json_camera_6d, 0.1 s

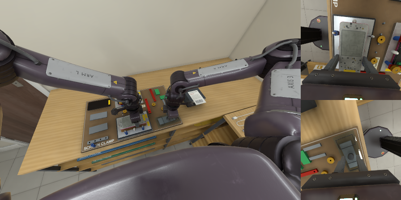R 114 102 622, 0 59 81, 7 81 -59, 34. L -85 114 596, 0 59 81, -28 -77 57, 74. Base. Camera 626, 0 -59 -81
{"right": {"position": [0.114, 0.102, 0.622], "rotation": [0.997, -0.057, 0.043, 0.071, 0.806, -0.587], "gripper": 0.034}, "left": {"position": [-0.085, 0.114, 0.596], "rotation": [-0.961, 0.224, -0.165, -0.278, -0.774, 0.568], "gripper": 0.074}, "base": [0.000, 0.000, 0.000]}

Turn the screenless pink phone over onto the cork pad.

{"right": {"position": [0.113, 0.102, 0.622], "rotation": [0.997, -0.056, 0.043, 0.071, 0.806, -0.587], "gripper": 0.034}, "left": {"position": [-0.086, 0.119, 0.603], "rotation": [-0.959, 0.228, -0.167, -0.282, -0.774, 0.566], "gripper": 0.065}, "base": [0.000, 0.000, 0.000]}
